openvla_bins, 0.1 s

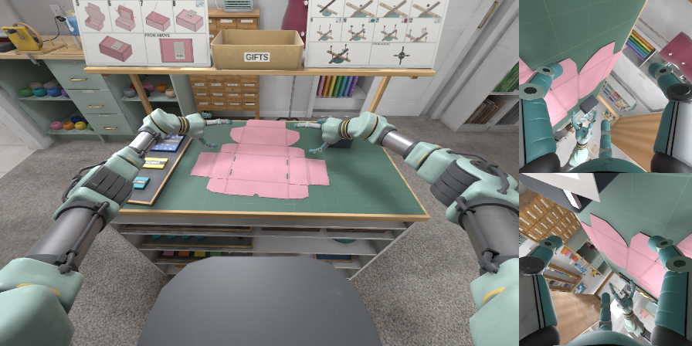R 207 -163 784, -54 -10 84, -63 71 -32, 133, tips 0 -75 147, 64 37 147, -64 37 147. L -176 -188 804, 60 -13 79, -56 -77 30, 133, tips 0 75 147, 64 -37 146, -64 -37 146. Base. Head 0 46. Camera 543, 0 -69 -72

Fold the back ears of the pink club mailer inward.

125 130 130 128 128 128 238 128 128 128 128 128 128 128 128 128 127 130 130 128 128 128 238 128 128 128 128 128 128 128 128 128 128 128 128 128 128
